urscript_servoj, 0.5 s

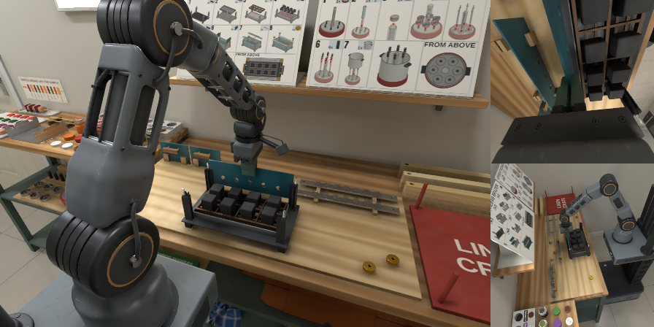R joints 8 23 109 0 47 81, 486 -63 142, 0 0 -100, -100 -2 0, 3. Torso joints 534. Base. Camera -120 -298 560, 79 32 -52, 36 -93 -3
servoj([0.1480, 0.4079, 1.9036, 0.0008, 0.8282, 1.4067])
rq_move(247)
set_torso([0.534])
set_base([0.000, 0.000, 0.0000])

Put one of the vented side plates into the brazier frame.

servoj([0.1483, 0.4675, 1.9197, 0.0012, 0.7515, 1.4061])
rq_move(255)
set_base([0.000, 0.000, -0.0003])
